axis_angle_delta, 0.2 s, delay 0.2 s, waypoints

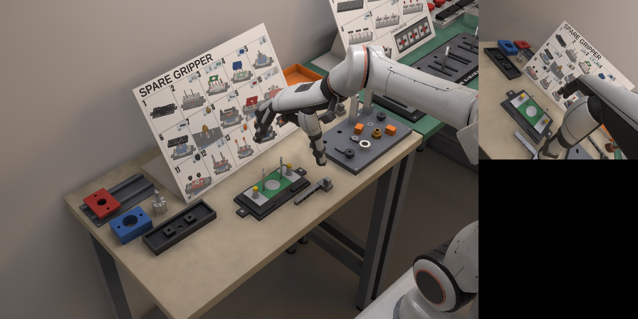R 504 5 118, 5 1 -100, 96 28 5, 136, tips 21 -15 175, 33 149 177, 8 149 178, -14 57 93, -31 55 85. Base. Camera -169 690 942, 58 -46 -67, -65 -76 -4

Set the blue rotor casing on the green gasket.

position: 0.3 3.5 -0.1; rotation: -0.84 0.54 -0.02 0.3; gripper: 11.3; thumb: 0.0 1.9 0.1; index: 0.0 -1.4 0.1; middle: 0.0 -1.5 0.0; ring: 0.0 0.0 0.0; little: 0.0 0.0 0.0
base: 0.0 0.0 0.0
